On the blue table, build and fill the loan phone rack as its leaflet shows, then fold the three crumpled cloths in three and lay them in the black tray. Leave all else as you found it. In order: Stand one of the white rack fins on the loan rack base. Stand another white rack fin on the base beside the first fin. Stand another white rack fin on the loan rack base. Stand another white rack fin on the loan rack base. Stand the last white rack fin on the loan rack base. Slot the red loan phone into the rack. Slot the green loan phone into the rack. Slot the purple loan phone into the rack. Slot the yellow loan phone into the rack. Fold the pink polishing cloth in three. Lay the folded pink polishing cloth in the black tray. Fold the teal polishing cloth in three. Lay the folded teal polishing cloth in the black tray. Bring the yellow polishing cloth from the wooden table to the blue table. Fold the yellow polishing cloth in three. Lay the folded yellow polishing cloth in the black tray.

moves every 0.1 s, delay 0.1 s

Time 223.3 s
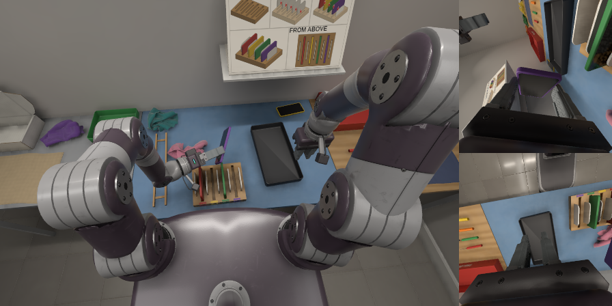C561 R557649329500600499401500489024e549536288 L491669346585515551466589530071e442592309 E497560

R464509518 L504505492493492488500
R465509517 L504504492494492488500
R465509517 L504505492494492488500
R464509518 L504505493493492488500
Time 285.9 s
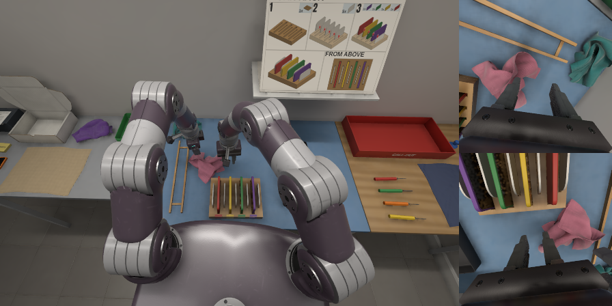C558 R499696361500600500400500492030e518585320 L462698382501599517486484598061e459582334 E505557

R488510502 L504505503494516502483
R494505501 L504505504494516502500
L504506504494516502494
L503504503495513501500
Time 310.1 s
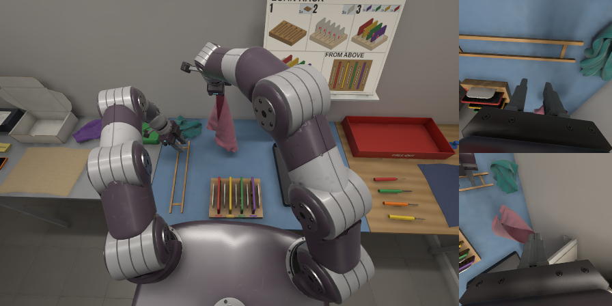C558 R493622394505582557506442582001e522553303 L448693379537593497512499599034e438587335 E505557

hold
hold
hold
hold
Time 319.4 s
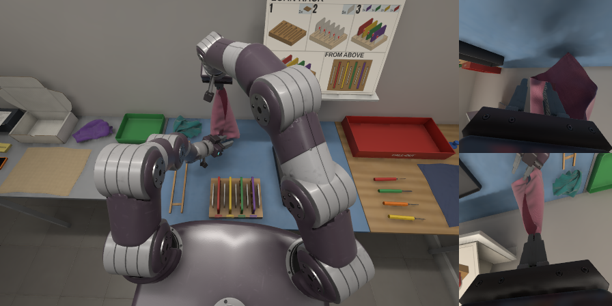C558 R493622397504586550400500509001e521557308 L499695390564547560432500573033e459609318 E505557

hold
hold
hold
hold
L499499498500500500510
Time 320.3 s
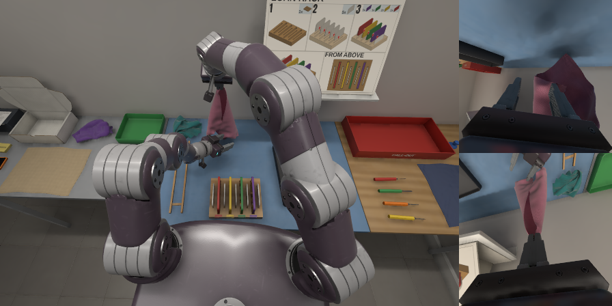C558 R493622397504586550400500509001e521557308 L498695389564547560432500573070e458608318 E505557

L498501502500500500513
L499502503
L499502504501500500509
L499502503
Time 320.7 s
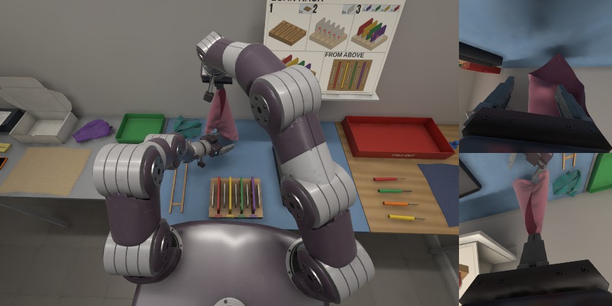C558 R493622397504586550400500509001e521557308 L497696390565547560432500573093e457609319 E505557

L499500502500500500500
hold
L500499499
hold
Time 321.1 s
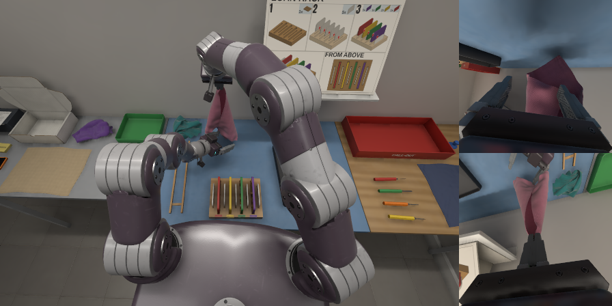C558 R493622397504586550400500509001e521557308 L496697391565547560432500573093e457610319 E505557

hold
hold
hold
hold
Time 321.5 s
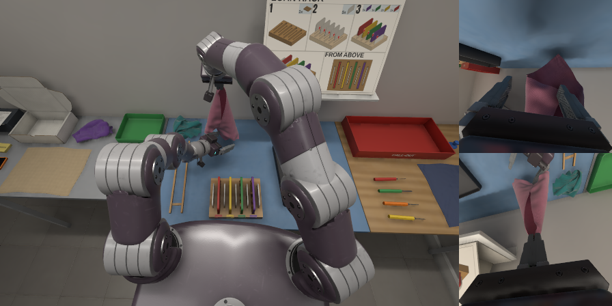C558 R493622397504586550400500509001e521557308 L496697391565547560432500573093e457610319 E505557

hold
hold
hold
hold
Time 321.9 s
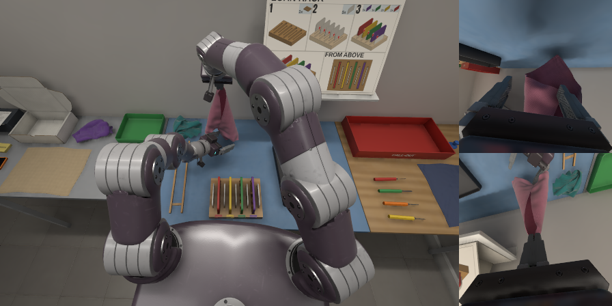C558 R493622397504586550400500509001e521557308 L496697391565547560432500573093e457610319 E505557

hold
hold
hold
hold
hold
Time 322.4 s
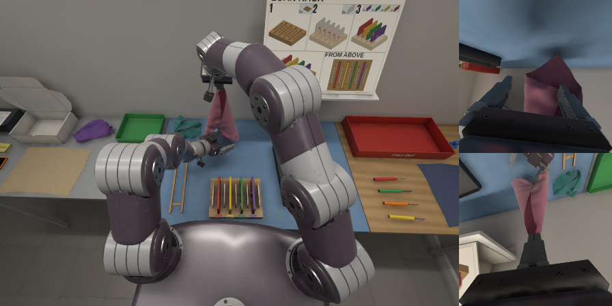C558 R493622397504586550400500509001e521557308 L496697391565547560432500573093e457610319 E505557

hold
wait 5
R501499499500502501500 L499499497500500500494
R502499499500505503500 L497499494500500500482
R502498500501508505500 L495499491
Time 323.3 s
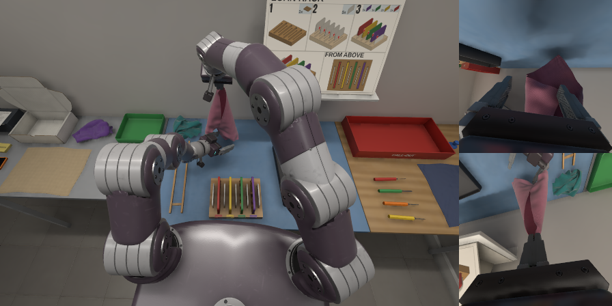C558 R493622398504587550401499511001e521557308 L496697391565547560432500573079e457610319 E505557

R503498500501510506500 L494499489500500500488
R503498501501510506500 L493498489
R502498501501510506500 L493498489500500500488
R502499501501510506500 L493499489
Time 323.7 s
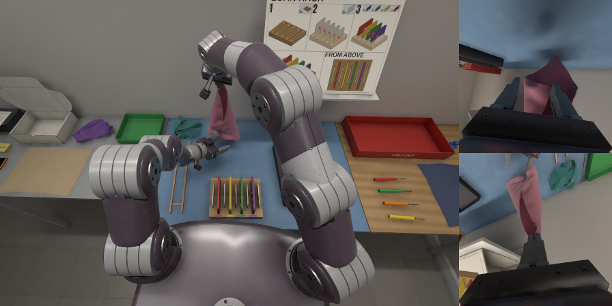C558 R494622399504586551404490525001e521557308 L492696386565547560432500573051e455609317 E505557

R503499500501510506500 L493499489500500500494
R503499500501508505500 L495499491
R502498500501506504500 L496499493
L498499496
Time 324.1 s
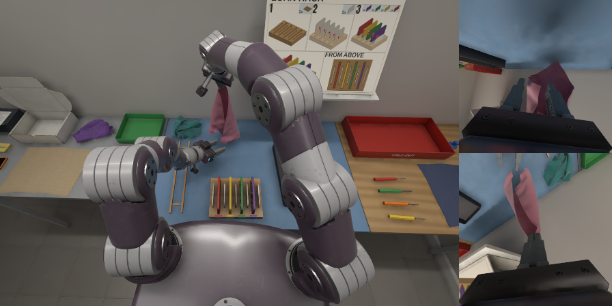C558 R495622399504586551409482538001e522557309 L490696383565547560432500573045e453608316 E505557

R501499499
hold
hold
hold
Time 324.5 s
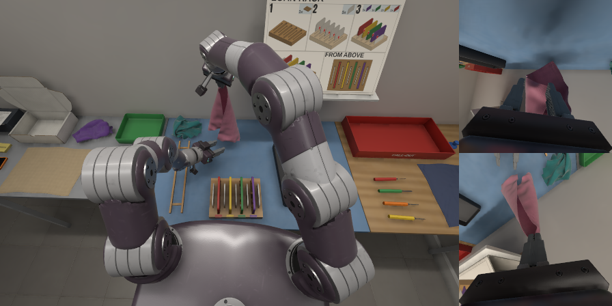C558 R495622399504586551410481540001e522557309 L489696382565547560432500573045e453607315 E505557

R501499498500501500500
hold
hold
hold
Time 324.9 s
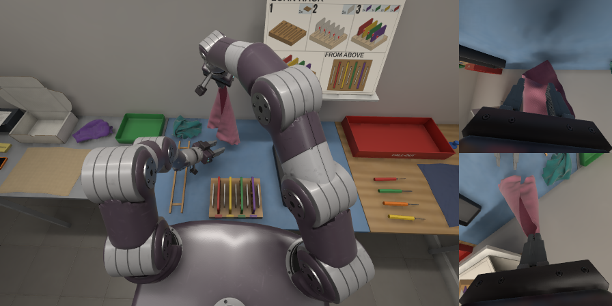C558 R495622399505586551410481540001e522557309 L489696382565547560432500573045e453607315 E505557

hold
hold
hold
hold
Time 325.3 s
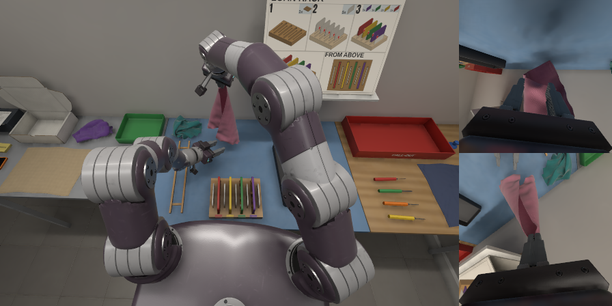C558 R495622399505586551410481540001e522557309 L489696382565547560432500573045e453607315 E505557

hold
hold
hold
hold
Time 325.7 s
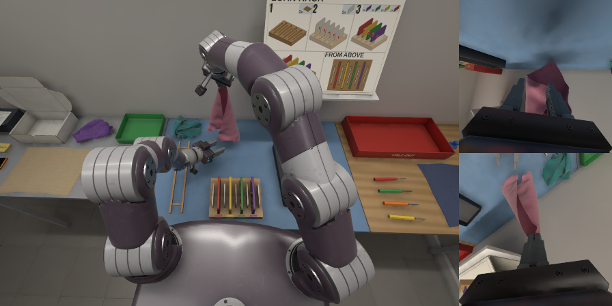C558 R495622399505586551410481540001e522557309 L489696382565547560432500573045e453607315 E505557

hold
hold
hold
hold
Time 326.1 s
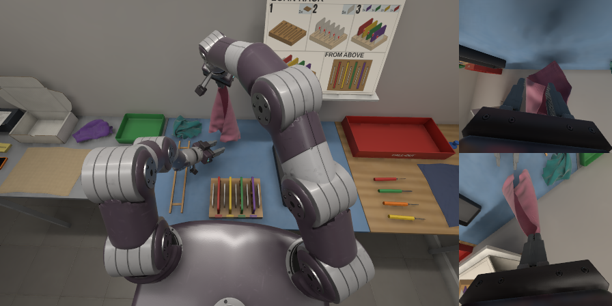C558 R495622399505586551410481540001e522557309 L489696382565547560432500573045e453607315 E505557

hold
hold
hold
hold
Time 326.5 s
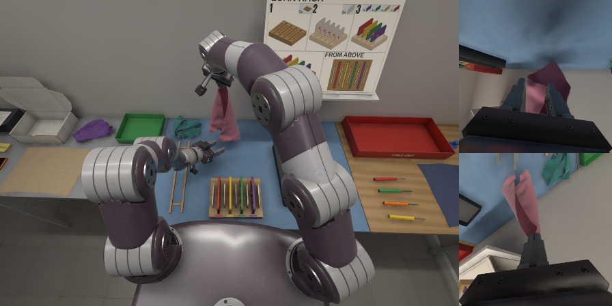C558 R495622399505586551410481540001e522557309 L489696382565547560432500573045e453607315 E505557

hold
hold
hold
hold
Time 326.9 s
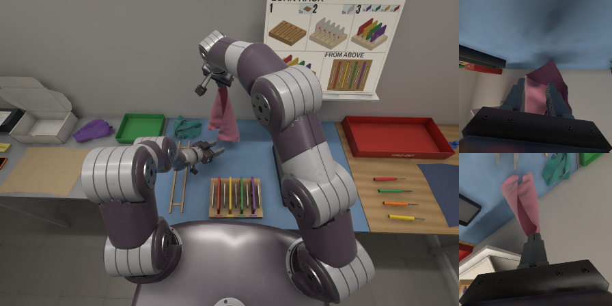C558 R495622399505586551410481540001e522557309 L489696382565547560432500573045e453607315 E505557

hold
hold
hold
hold
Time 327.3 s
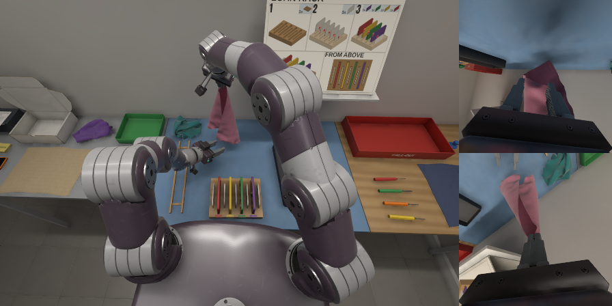C558 R495622399505586551410481540001e522557309 L489696382565547560432500573045e453607315 E505557

hold
hold
hold
hold
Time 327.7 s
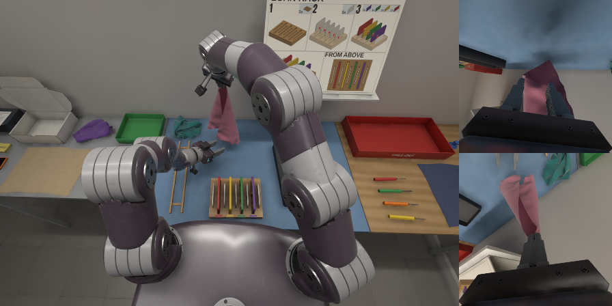C558 R495622399505586551410481540001e522557309 L489696382565547560432500573045e453607315 E505557

hold
hold
hold
hold
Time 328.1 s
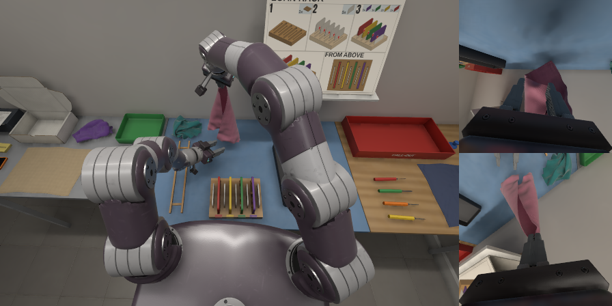C558 R495622399505586551410481540001e522557309 L489696382565547560432500573045e453607315 E505557

hold
hold
hold
hold
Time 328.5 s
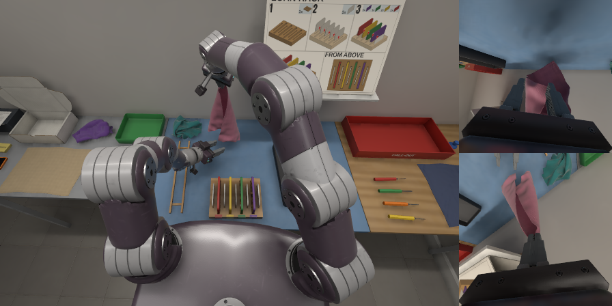C558 R495622399505586551410481540001e522557309 L489696382565547560432500573045e453607315 E505557

hold
hold
hold
hold
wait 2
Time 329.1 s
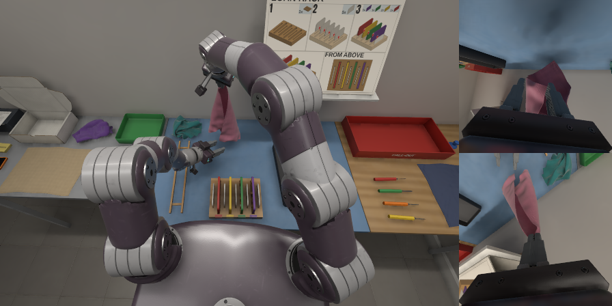C558 R495622399505586551410481540001e522557309 L489696382565547560432500573045e453607315 E505557

hold
hold
hold
hold
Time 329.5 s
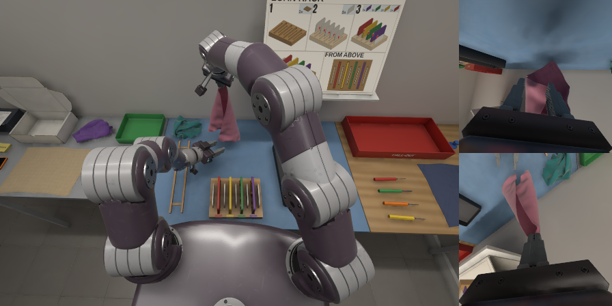C558 R495622399505586551410481540001e522557309 L489696382565547560432500573045e453607315 E505557

hold
hold
hold
hold
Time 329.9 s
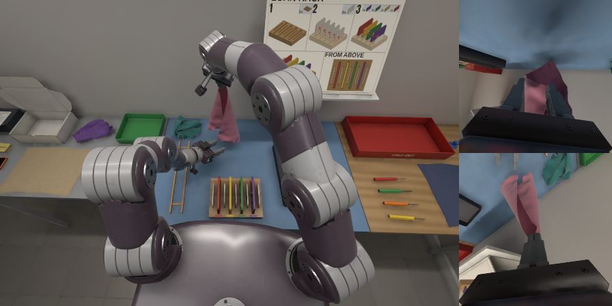C558 R495622399505586551410481540001e522557309 L489696382565547560432500573045e453607315 E505557

hold
hold
hold
hold
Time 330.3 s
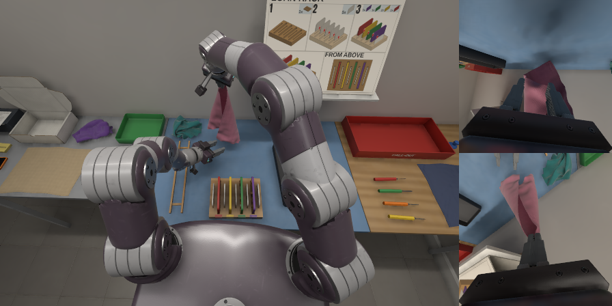C558 R495622399505586551410481540001e522557309 L489696382565547560432500573045e453607315 E505557

hold
hold
hold
hold
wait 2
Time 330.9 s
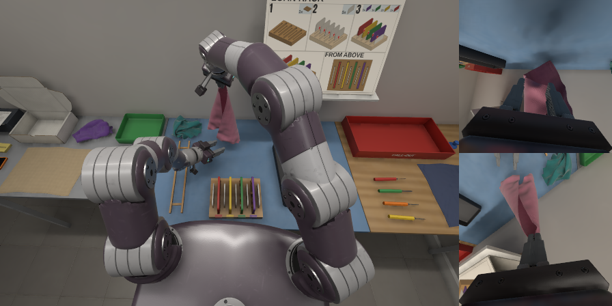C558 R495622399505586551410481540001e522557309 L489696382565547560432500573045e453607315 E505557

hold
hold
hold
hold
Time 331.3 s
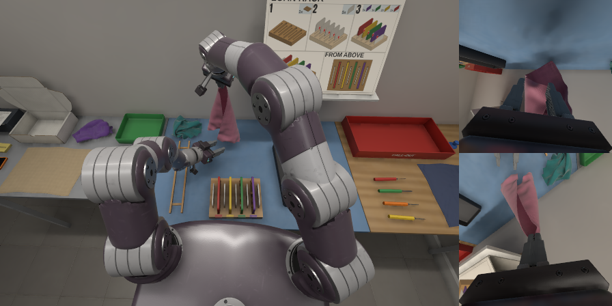C558 R495622399505586551410481540001e522557309 L489696382565547560432500573045e453607315 E505557

hold
hold
hold
hold
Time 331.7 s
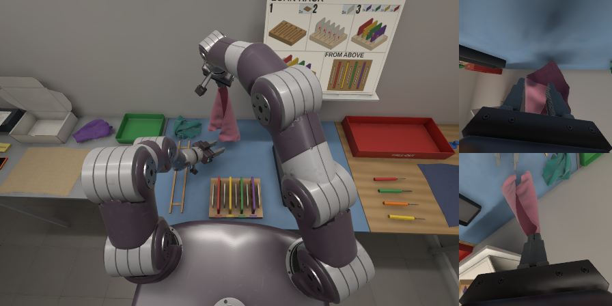C558 R495622399505586551410481540001e522557309 L489696382565547560432500573045e453607315 E505557

hold
hold
hold
L498499501500501501500
L494499505500503501503
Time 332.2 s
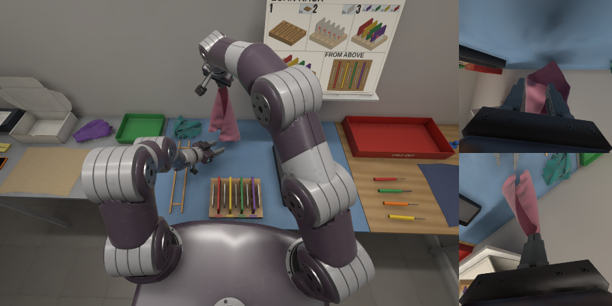C558 R495622399505586551410481540001e522557309 L489696382565547560432500573045e453607315 E505557

L490499509500504501500
L488500511499504501500
L493500512499503501500
L499499512500502501500
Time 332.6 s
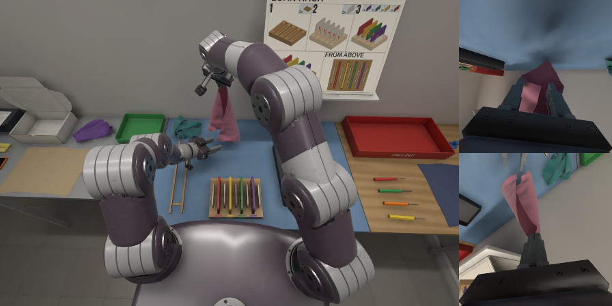C558 R495622399505586551410481540001e522557309 L485697387567548556436500577048e449609318 E505557

L504499512
L508499511
L511499506500500500500
L513499502
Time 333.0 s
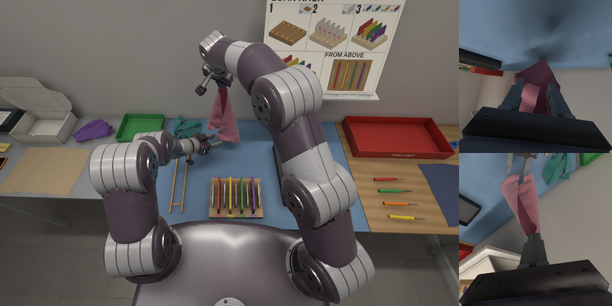C558 R495622399505586551410481540001e522557309 L487697392568549555437500578048e450611321 E505557

L514499499
L514499498
L512498498
L508498498
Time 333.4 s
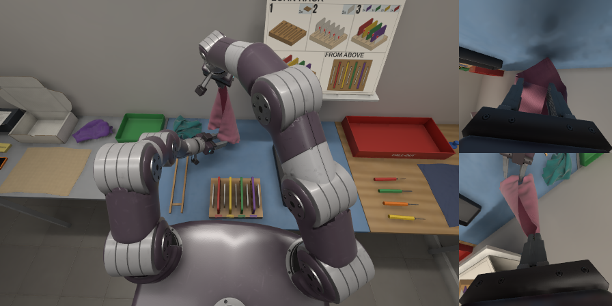C558 R495622399505586551410481540001e522557309 L492697392568549555437500578048e453611321 E505557

L505499498
hold
hold
hold
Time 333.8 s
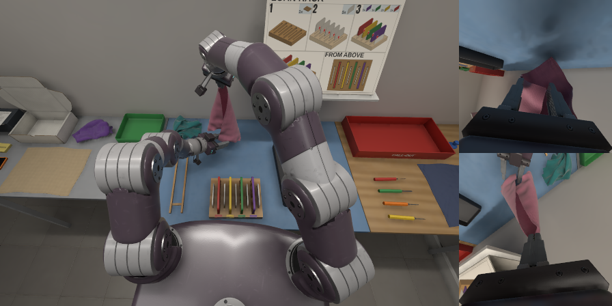C558 R495622399505586551410481540001e522557309 L494697392568549555437500578048e454611321 E505557

hold
hold
hold
hold
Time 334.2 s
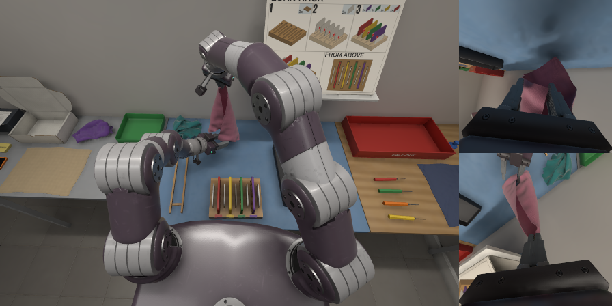C558 R495622399505586551410481540001e522557309 L494697392568549555437500578048e454611321 E505557

hold
hold
L501500500500500500485
L502500501500500500469
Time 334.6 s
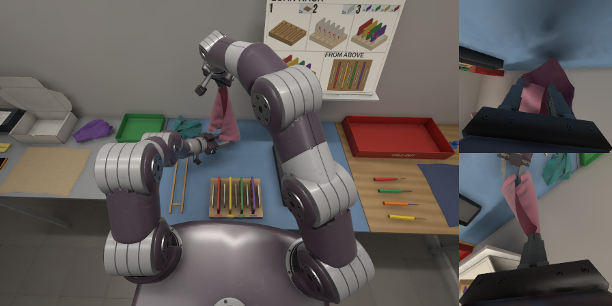C558 R495622399505586551410481540001e522557309 L494697392568549555437500578048e454611321 E505557

L502501502
L502501501
L501500500
L501499500
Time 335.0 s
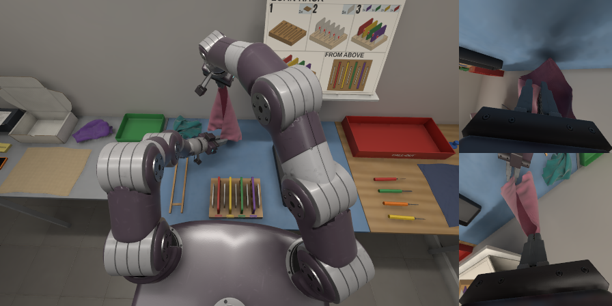C558 R495622399505586551410481540001e522557309 L495698393568549555437500578017e455612322 E505557

hold
L501499499500500500492
L500499499500500500492
L500499499500500500493
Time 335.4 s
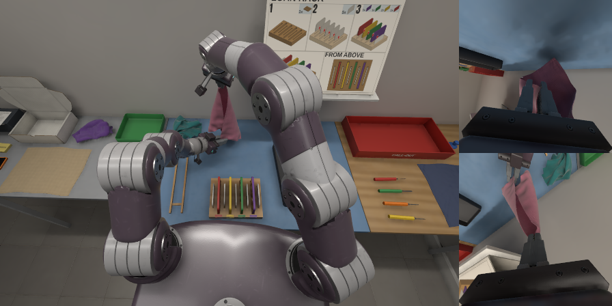C558 R495622399505586551410481540001e522557309 L495698393568549555437500578007e455612322 E505557

L501499499501500500495
hold
L501499499500500500500
hold
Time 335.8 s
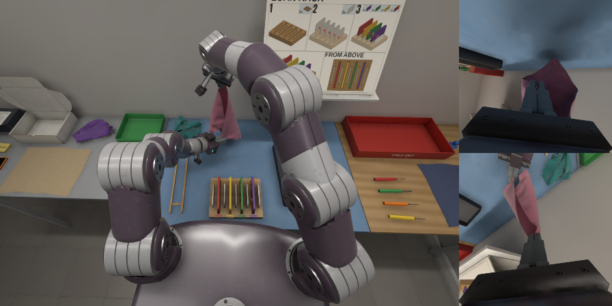C558 R495622399505586551410481540001e522557309 L495698393568548555437500578006e455612322 E505557

hold
hold
hold
hold
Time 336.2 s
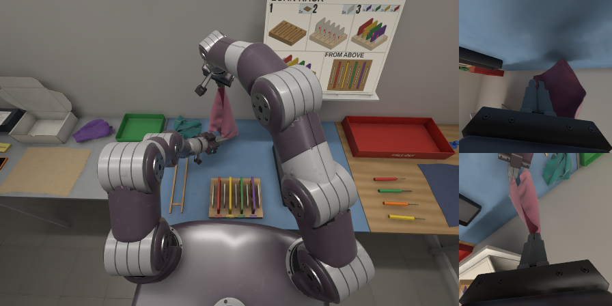C558 R495622399505586551410481540001e522557309 L495698393568548555437500578006e455612322 E505557

L500499498
hold
hold
hold
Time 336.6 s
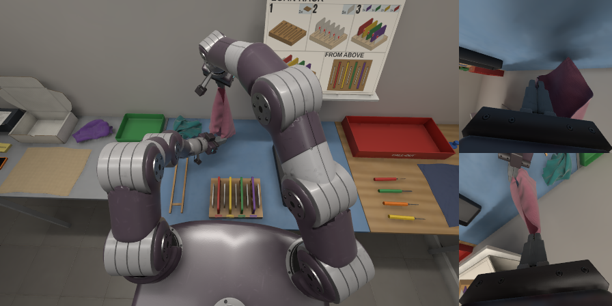C558 R495622399505586551410481540001e522557309 L494698393568548555437500578006e455612322 E505557

hold
hold
hold
hold
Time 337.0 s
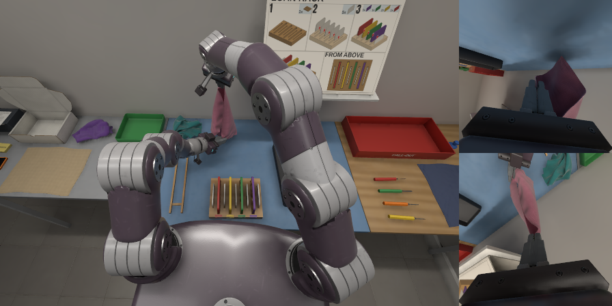C558 R495622399505586551410481540001e522557309 L494698393568548555437500578006e455612322 E505557

hold
hold
hold
hold
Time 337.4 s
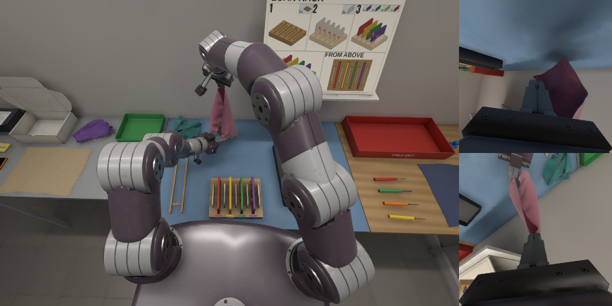C558 R495622399505586551410481540001e522557309 L494698393568548555437500578006e455612322 E505557

hold
hold
hold
hold
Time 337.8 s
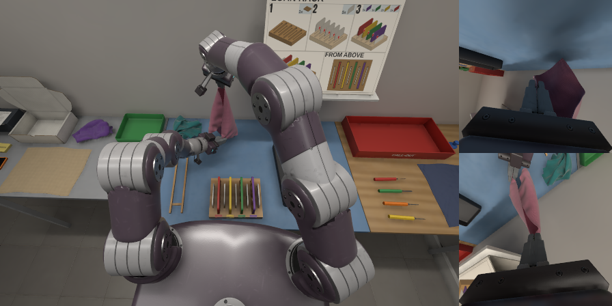C558 R495622399505586551410481540001e522557309 L494698393568548555437500578006e455612322 E505557

hold
hold
hold
hold
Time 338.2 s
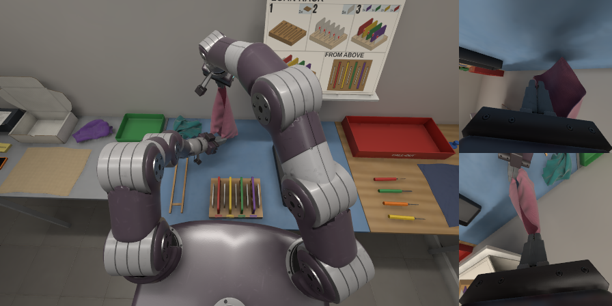C558 R495622399505586551410481540001e522557309 L494698393568548555437500578006e455612322 E505557

hold
hold
hold
hold
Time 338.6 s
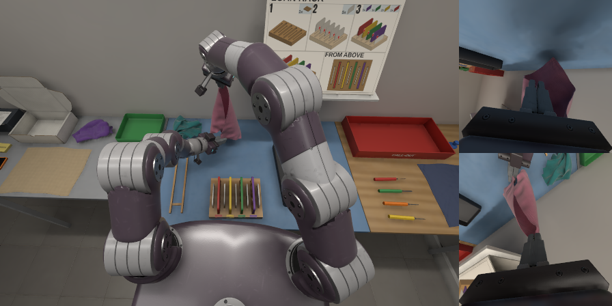C558 R495622399505586551410481540001e522557309 L494698393568548555437500578006e455612322 E505557

hold
hold
hold
hold
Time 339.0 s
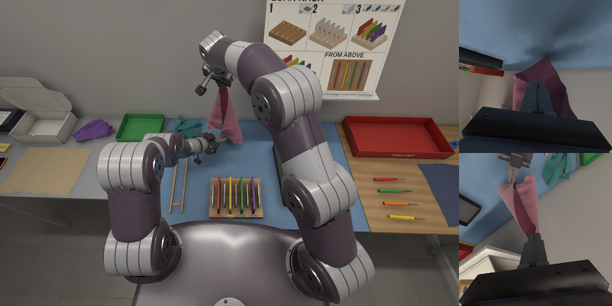C558 R495622399505586551410481540001e522557309 L494698393568548555437500578006e455612322 E505557

hold
hold
R504500496500496499500 L499497498500501502500
R507501494501493498500 L498495496500502504500
